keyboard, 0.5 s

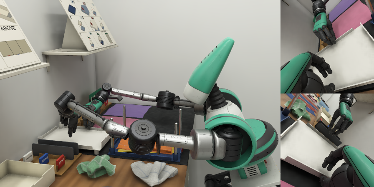R -257 509 1335, -24 94 -25, -36 -33 -87, 19, tips 15 30 124, 24 64 125, 6 64 125, -10 40 65, -22 39 59. L -303 467 1148, -15 98 14, 3 14 -99, 21, tips 15 -29 124, 23 -64 125, 6 -65 125, -10 -40 66, -21 -39 60. Base. Camera 556, 0 25 97, 100 0 0

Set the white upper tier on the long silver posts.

R> d1 f7 w1 i1 q1 j1 x1 thumb 0 -3 1 ring 0 0 1 little 0 0 1
